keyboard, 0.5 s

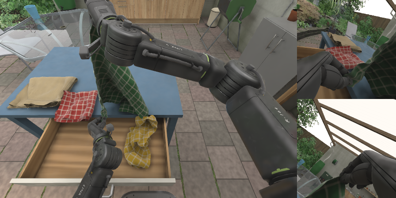R -159 151 429, -39 56 73, -27 -83 49, 0, tips 12 39 105, 18 44 106, 4 38 105, -10 39 103, -23 40 92. L -197 489 300, 14 42 89, 99 0 -16, 0, tips 11 -36 105, 16 -43 105, 2 -41 106, -10 -38 102, -23 -40 92. Base. Head 0 50. Camera 1364, 0 77 64, 100 0 0

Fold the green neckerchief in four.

R> d31 f5 s3 L> a10 r6 w7 i2 e4 j7
